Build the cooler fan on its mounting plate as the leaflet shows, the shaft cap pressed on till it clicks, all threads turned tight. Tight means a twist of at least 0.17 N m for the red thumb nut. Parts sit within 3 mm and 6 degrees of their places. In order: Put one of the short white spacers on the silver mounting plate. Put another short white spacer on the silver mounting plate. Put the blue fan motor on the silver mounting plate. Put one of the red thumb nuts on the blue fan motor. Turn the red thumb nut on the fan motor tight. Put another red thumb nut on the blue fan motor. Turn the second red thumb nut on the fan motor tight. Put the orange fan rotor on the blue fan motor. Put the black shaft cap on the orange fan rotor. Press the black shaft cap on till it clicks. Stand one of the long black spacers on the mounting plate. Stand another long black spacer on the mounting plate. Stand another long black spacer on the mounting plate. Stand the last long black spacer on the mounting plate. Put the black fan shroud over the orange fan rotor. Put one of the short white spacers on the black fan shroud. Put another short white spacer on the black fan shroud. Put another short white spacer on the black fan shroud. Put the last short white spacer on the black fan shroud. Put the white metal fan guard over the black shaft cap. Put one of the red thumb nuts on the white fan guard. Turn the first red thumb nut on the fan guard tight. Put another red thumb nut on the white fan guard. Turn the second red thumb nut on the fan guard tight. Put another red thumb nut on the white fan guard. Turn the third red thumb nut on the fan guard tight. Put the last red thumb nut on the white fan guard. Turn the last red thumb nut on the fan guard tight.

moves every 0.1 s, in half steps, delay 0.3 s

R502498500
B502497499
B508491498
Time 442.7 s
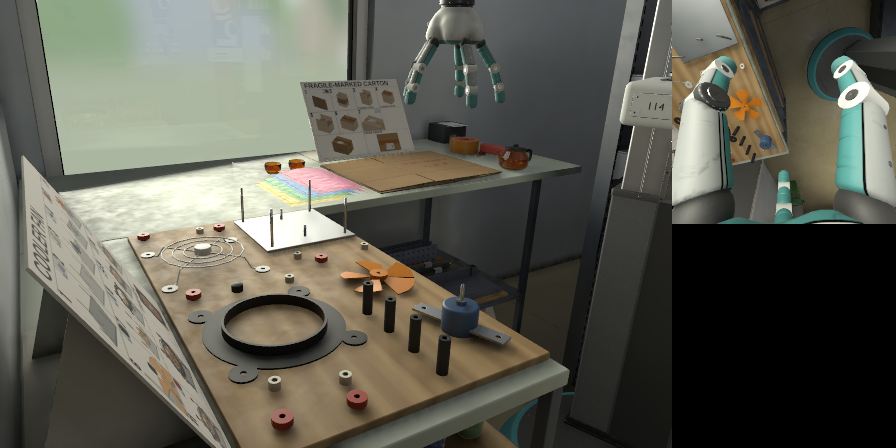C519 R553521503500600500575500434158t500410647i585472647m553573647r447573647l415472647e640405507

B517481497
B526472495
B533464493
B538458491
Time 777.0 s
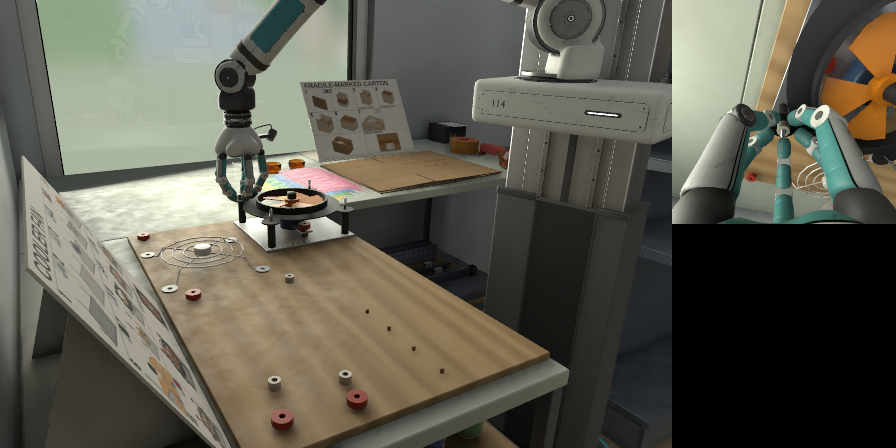C519 R448580540500600500493500400027t500479646i520494646m513517646r488517647l480493647e524450525

R511446480500498500500
R524452451500494500500
R537468423500492500500
R543486408500490500500
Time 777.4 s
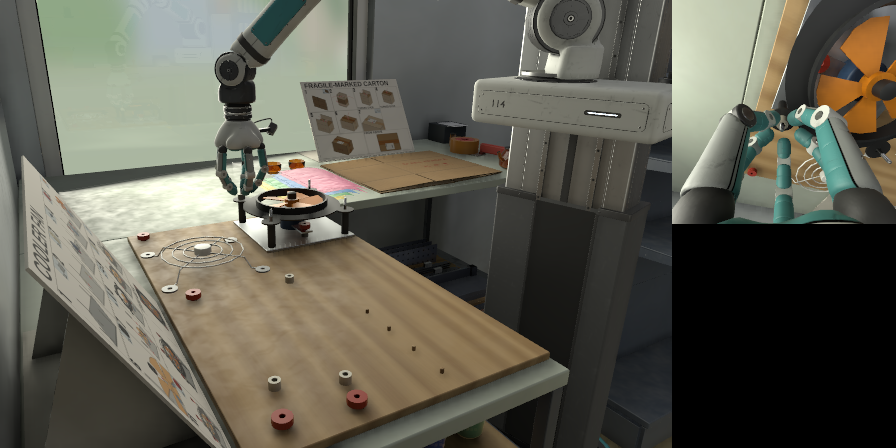C519 R449573539500600500493500400027t500479646i520494646m513517646r488517647l480493647e527444524

R543498406500490500500
R543504406500488498500
R543506406498488498500
R543504408498490500500m499500500
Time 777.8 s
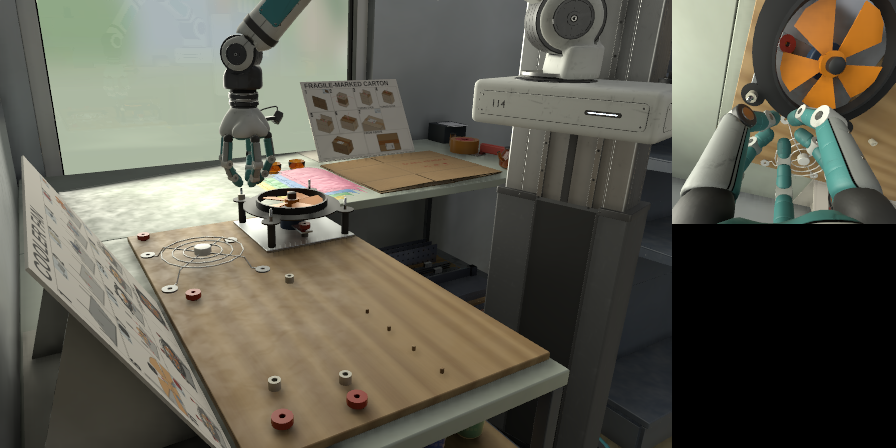C519 R456568522499600500499500400027t500479646i520494646m513517646r488517647l480493647e532435515

R543506408500490500500
R543504406500490500500
R543506406498490500500
R543506408498488500500
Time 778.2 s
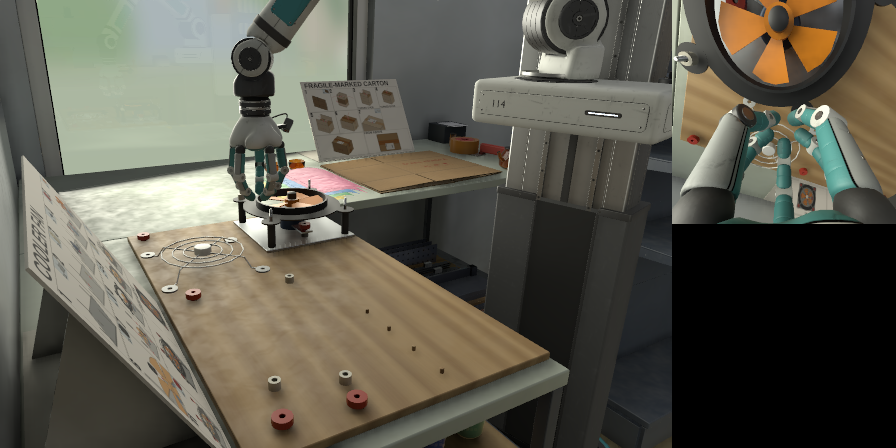C519 R465569502500600500507500400027t500479646i520494646m513518646r488517647l480493647e535432505

R543508408500488500500
R541518411500490500500
R537528419498492500500
R527538444498494500500
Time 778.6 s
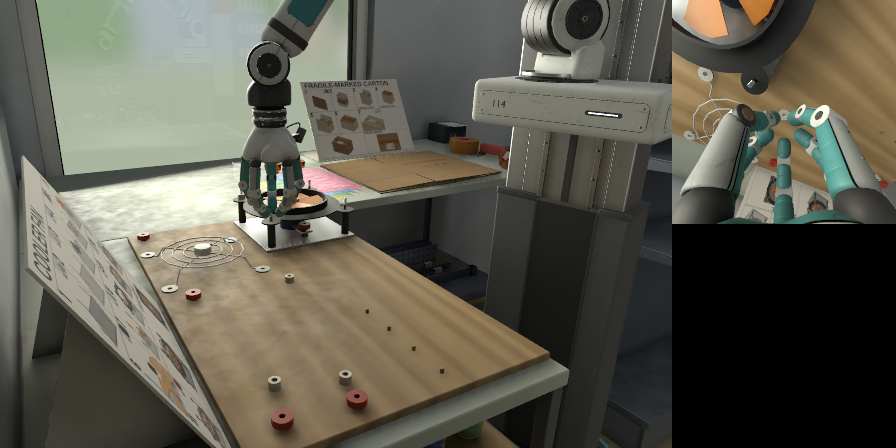C519 R474571482500600500515500401026t500479646i520494646m512518646r488517647l480493647e538430494

R515542470
R506534491
R502520498
R502510502
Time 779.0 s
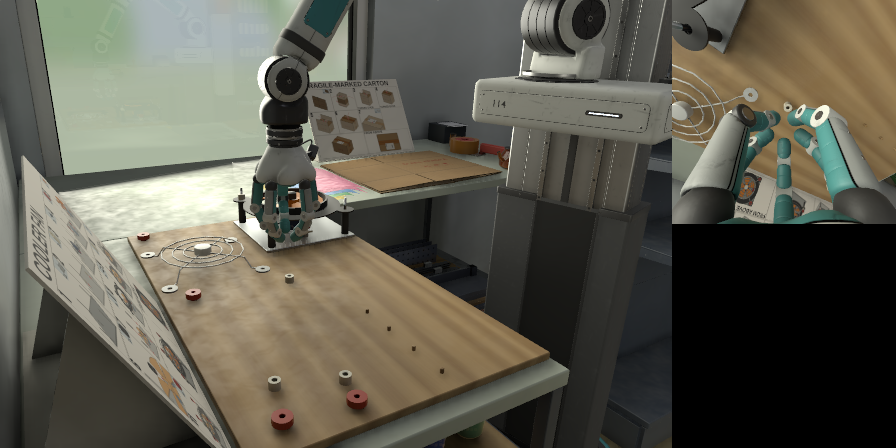C519 R480577468500600500520500402026t500479646i520494646m512518646r488517647l480493647e538432488

R502504502500498500500
hold
hold
hold
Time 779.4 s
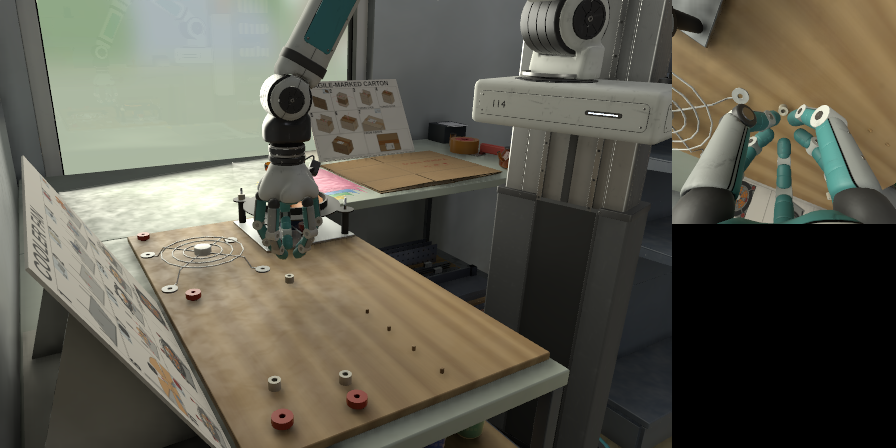C519 R481583466500600500521500402026t500479646i520494646m512518646r488517647l480493647e536436486

hold
hold
R500498502
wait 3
R502508502
R502518502
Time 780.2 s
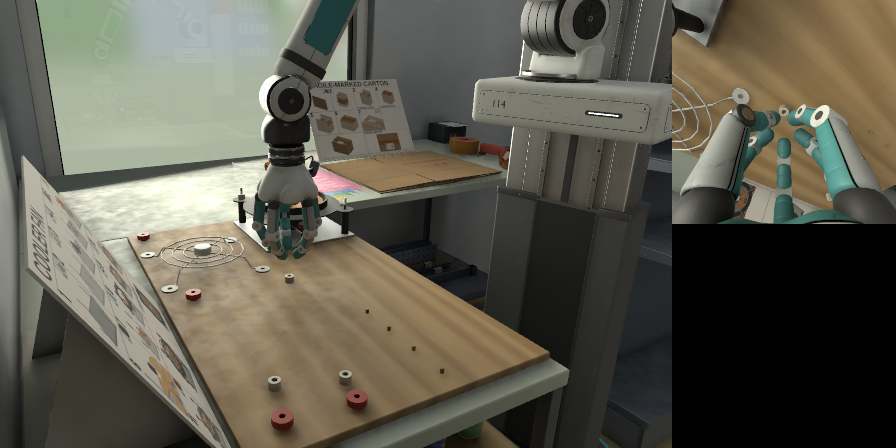C519 R481583467500600500521500402026t500479646i520494646m512518646r488517647l480493647e535436486

R502534502
R502542500
R504540501
R502530500
R502522502
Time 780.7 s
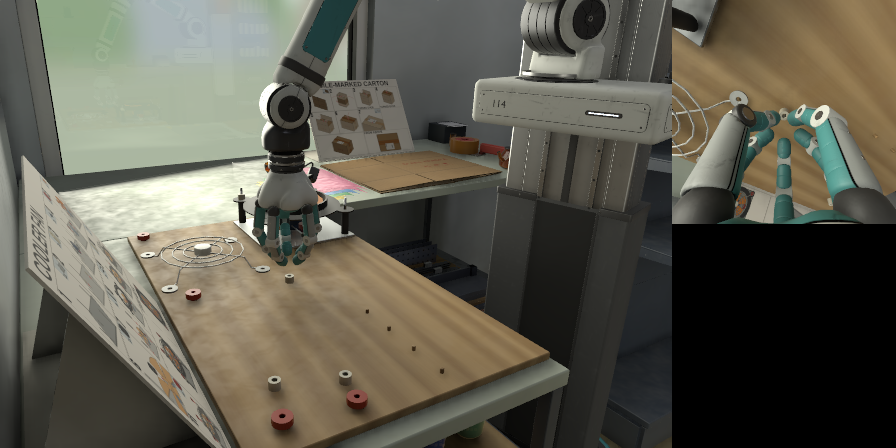C519 R481588467501600500521500402026t500479646i520494646m512518646r488517647l480493647e532441485

R502516502
R500508500
hold
R502498500
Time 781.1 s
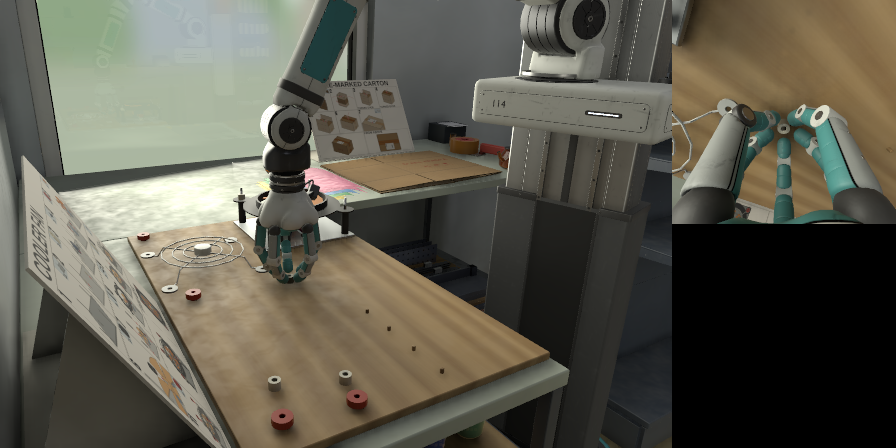C519 R481595467501600500521500402026t500479646i520494646m512518646r488517647l480493647e530445484

Rt500501500i499500500m500499500r501499500l501501500
Rt500505500i496501500m498496500r503496500l504502500
hold
Rt500505500i496501500m497496500r503496500l505502500
Rt500505500i496501500m497496500r503496500l505501500
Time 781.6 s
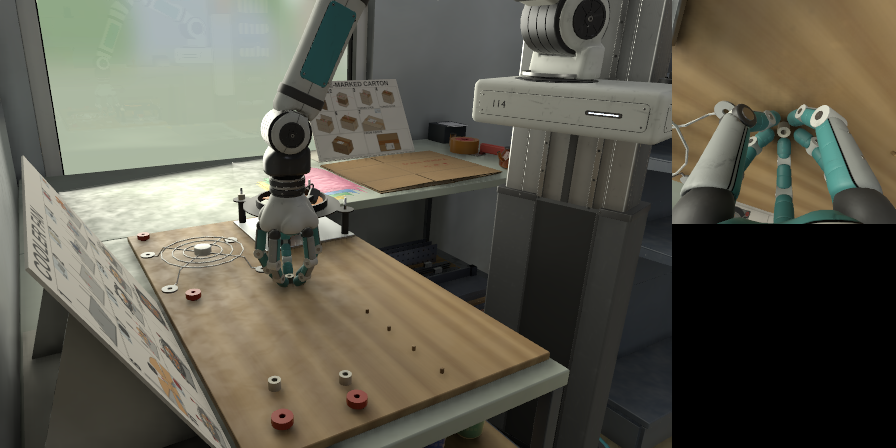C519 R481595467500600500521500402025t500480646i519494646m512517646r488517647l481494646e530445484

Rt500505500i496501500m497496500r503496500l505501500
Rt500505500i496502500m497496500r503495500l505502500
Rt500500499i496502500m500500499r501499499l501500499
Rt500503498i498501499m497497498r502496498l503501498
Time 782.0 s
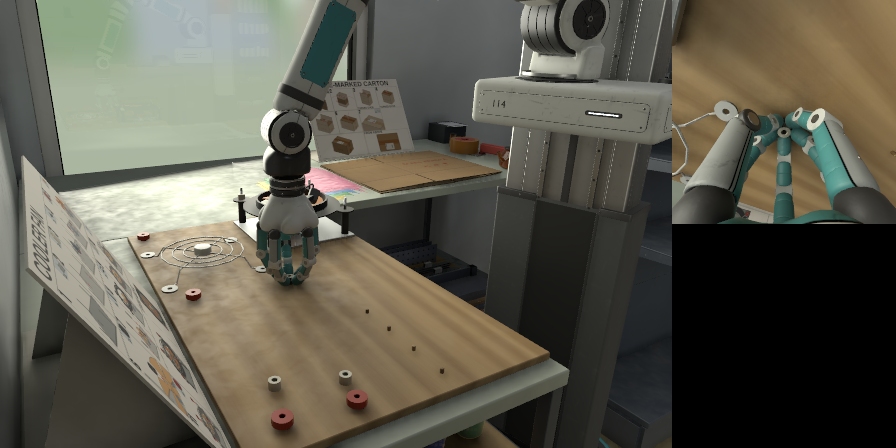C519 R481595467500600500521500402014t500486647i515495646m509513647r491513647l486495647e530445484

Rt500506496i494502496m495493495r505492495l508503495
Rt500510495i490503493m492489493r508488492l512504493
R502500502t500510495i489503493m492488492r509488492l514505492
hold
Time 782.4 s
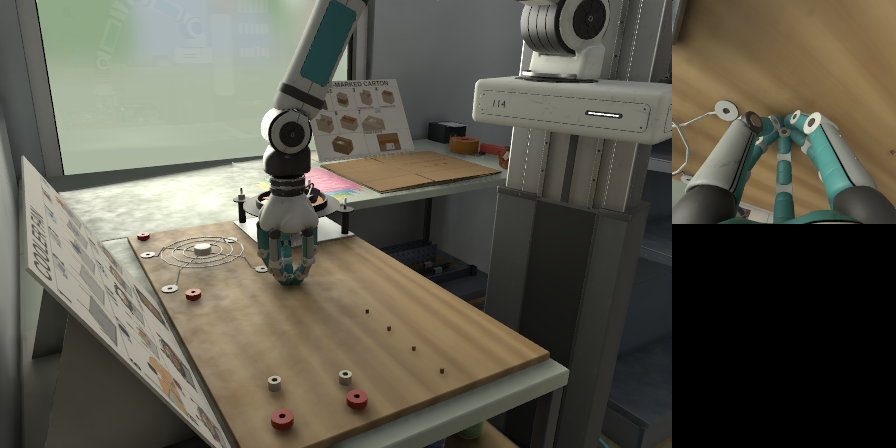C519 R481595467500600500521500402013t500487647i513496647m509513647r491512648l487496647e530445484

Rl512504493
hold
hold
R502486502
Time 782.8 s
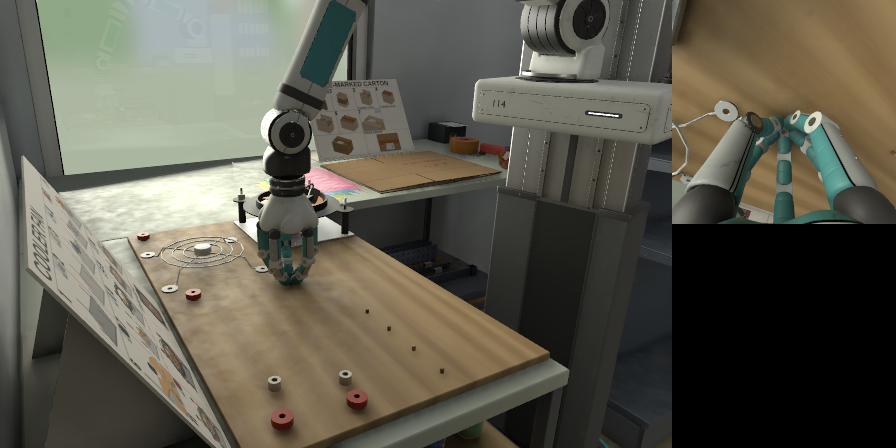C519 R481595467500600500521500402011t500488647i512496646m508512647r492512647l488496646e530445484

R501470506
R492450527
R486438552
R478434573
R474440587500498500500
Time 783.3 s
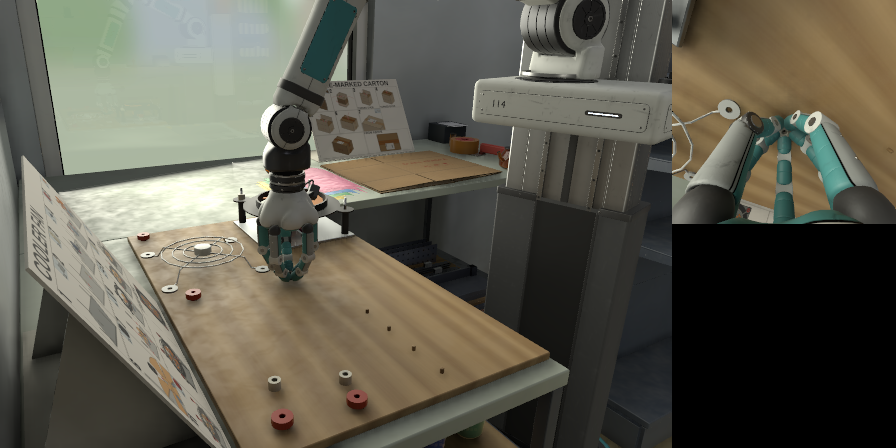C519 R481591468500600500521500402011t500488647i512496646m509512647r492511647l488496646e532441486

R471446593
R471448593500498500500
R474454587
R477462577
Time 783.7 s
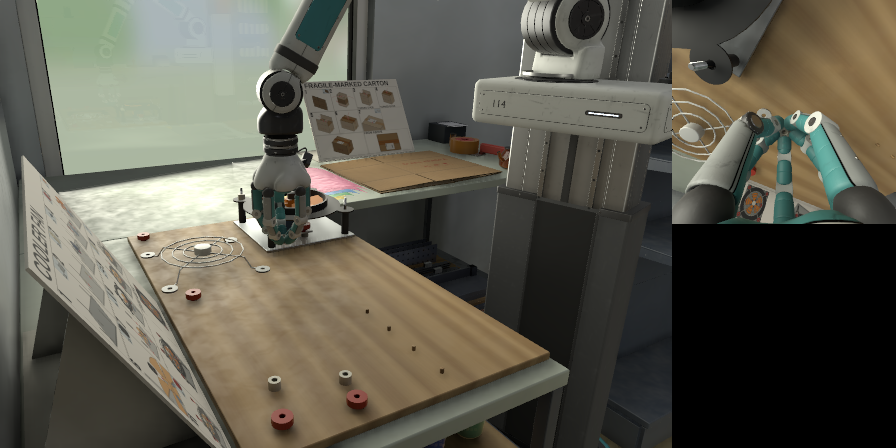C519 R476578484500600500522500402011t500488647i512496646m509512647r492511647l488496646e535433497

R486482552
R491500529
R498510512
R502510502
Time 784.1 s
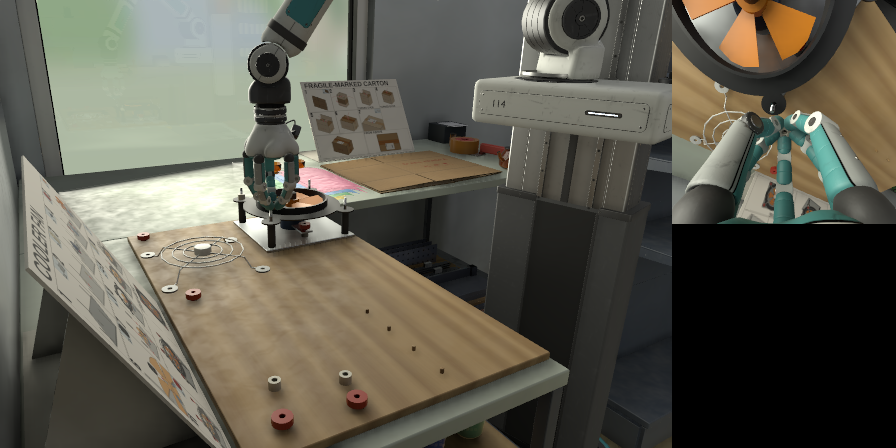C519 R470570500500600500523499403011t500488647i512496646m509512647r492511647l488496646e536430505

R502506498
R502502500
R502500500
hold
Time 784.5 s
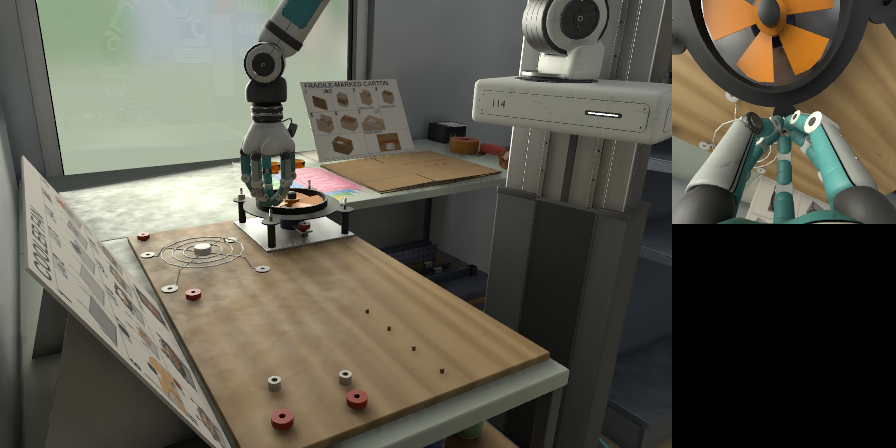C519 R469572503500600500523500403011t500488647i512496646m509512647r492511647l488496646e535432507

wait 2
Ri489502494r507488493l512505493
R504500501
R502504500
R502508500
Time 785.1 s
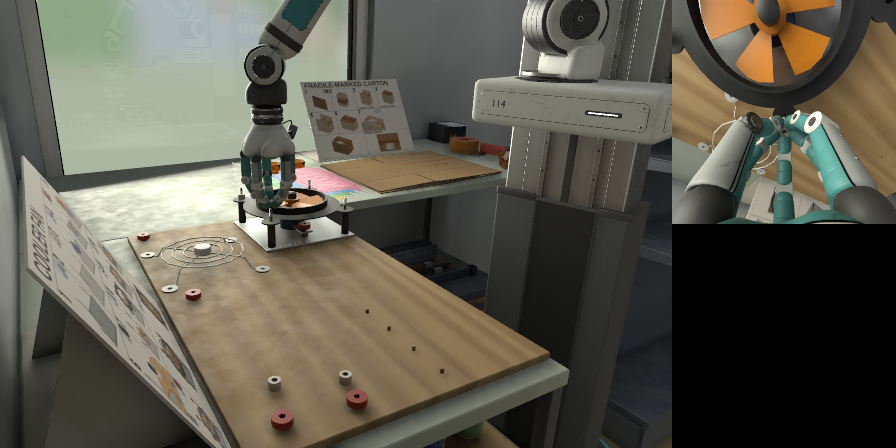C519 R469572503500600500523500403011t500488647i512496646m509512647r492511647l488496646e535432507

R502510500
R502506500
R502502500
hold
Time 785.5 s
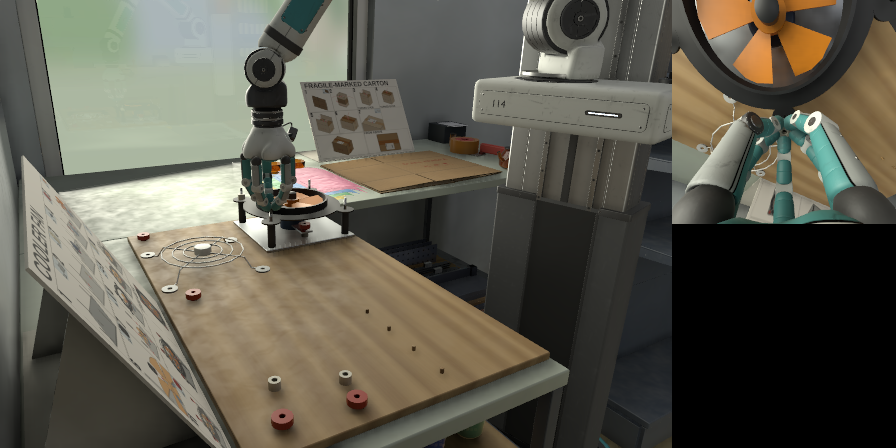C519 R469574503500600500523500403011t500488647i512496646m508511647r492511647l488496647e534433507

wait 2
R502504500
R502510500
R502518500
R502520500
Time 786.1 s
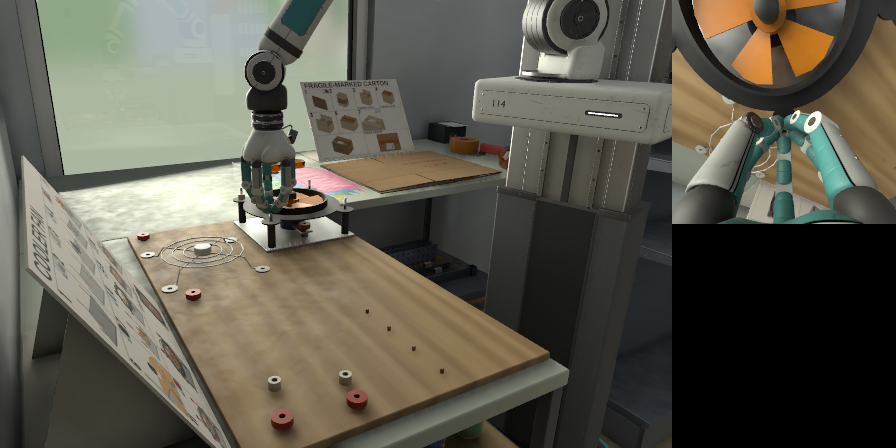C519 R469575503500600500523500403011t500488647i512496646m508511647r492511647l488496647e533433506

R502514500
R502508500t500507496i492502495m494492495r506491494l509504495
Rt500502499i497501499m498497499r502497499l503501499
Rt500499500i501500500m500501500r500501500l499500500
